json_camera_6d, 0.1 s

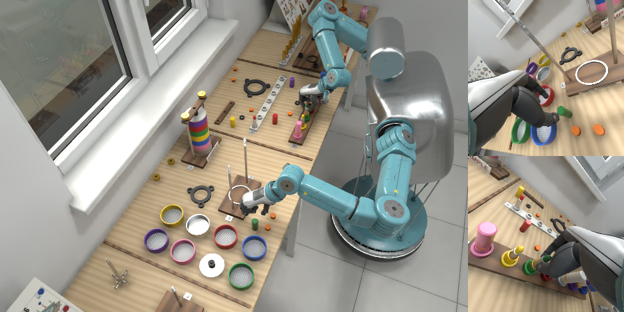R 302 -199 1581, 5 64 77, -76 -47 44, 3, tips 15 34 124, 16 58 125, 6 45 63. L 68 185 1250, 5 65 76, 100 -4 -4, 24, tips 15 -20 124, 15 -74 125, 6 -44 74. Base. Camera 1177, -5 -64 -76
{"right": {"position": [0.302, -0.199, 1.581], "rotation": [-0.643, 0.607, -0.466, -0.764, -0.470, 0.442], "gripper": 0.003, "thumb": [0.015, 0.034, 0.124], "index": [0.016, 0.058, 0.125], "middle": [0.006, 0.045, 0.063]}, "left": {"position": [0.068, 0.185, 1.250], "rotation": [-0.004, -0.762, 0.647, 0.999, -0.037, -0.037], "gripper": 0.024, "thumb": [0.015, -0.020, 0.124], "index": [0.015, -0.074, 0.125], "middle": [0.006, -0.044, 0.074]}, "base": [0.000, 0.000, 0.000]}

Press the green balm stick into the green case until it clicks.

{"right": {"position": [0.304, -0.191, 1.591], "rotation": [-0.643, 0.607, -0.466, -0.764, -0.470, 0.442], "gripper": 0.000, "thumb": [0.023, 0.081, 0.094], "index": [0.027, 0.014, 0.092], "middle": [0.006, 0.045, 0.065]}, "left": {"position": [0.068, 0.185, 1.250], "rotation": [-0.004, -0.762, 0.647, 0.999, -0.037, -0.037], "gripper": 0.025, "thumb": [0.015, -0.020, 0.124], "index": [0.015, -0.074, 0.125], "middle": [0.006, -0.044, 0.074]}, "base": [0.000, 0.000, 0.000]}
